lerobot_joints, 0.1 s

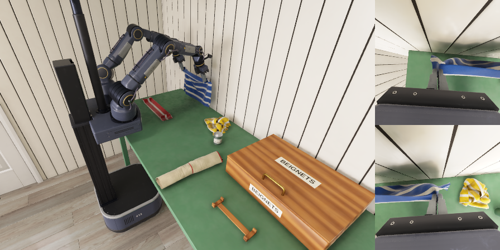R joints -15 52 0 60 -29 55 25, 680 -99 265, 35 0 -94, 0 -100 0, 3. L joints -21 51 -35 63 9 51 -6, 679 212 265, 34 0 -94, 0 -100 0, 3. Torso joints 593. Base. Camera -169 -1231 794, 44 71 -55, 85 -53 -1
{"right_j1.pos": -14.8, "right_j2.pos": 52.3, "right_j3.pos": -0.4, "right_j4.pos": 59.7, "right_j5.pos": -28.5, "right_j6.pos": 55.3, "right_j7.pos": 24.9, "right_grip.pos": 2, "left_j1.pos": -20.8, "left_j2.pos": 50.8, "left_j3.pos": -34.9, "left_j4.pos": 62.6, "left_j5.pos": 8.7, "left_j6.pos": 51.4, "left_j7.pos": -5.8, "left_grip.pos": 2, "t1.pos": 593.1, "forward.pos": 0.0, "left.pos": 0.0, "turn_left.pos": 0.0}

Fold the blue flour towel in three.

{"right_j1.pos": -14.9, "right_j2.pos": 51.1, "right_j3.pos": -0.6, "right_j4.pos": 63.8, "right_j5.pos": -28.6, "right_j6.pos": 53.3, "right_j7.pos": 26.1, "right_grip.pos": 3, "left_j1.pos": -21.6, "left_j2.pos": 49.2, "left_j3.pos": -35.0, "left_j4.pos": 67.5, "left_j5.pos": 8.3, "left_j6.pos": 48.3, "left_j7.pos": -6.1, "left_grip.pos": 3, "t1.pos": 593.1, "forward.pos": 0.0, "left.pos": 0.1, "turn_left.pos": 0.0}
